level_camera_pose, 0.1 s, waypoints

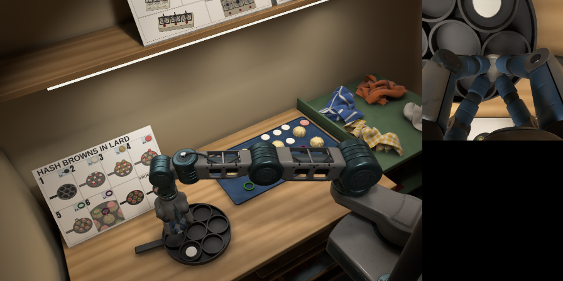R -203 946 663, 1 100 0, -95 1 30, 16, tips 0 -17 158, 19 0 158, 0 18 158, -18 0 158. Base. Camera 1024, -6 66 75, 100 9 0
R449736416501600500405501530016t500500500i500500500m500500500r500500500 B500500500

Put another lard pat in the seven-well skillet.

R446738414500600500404500529002t500507496i490500495m500491496r508500496
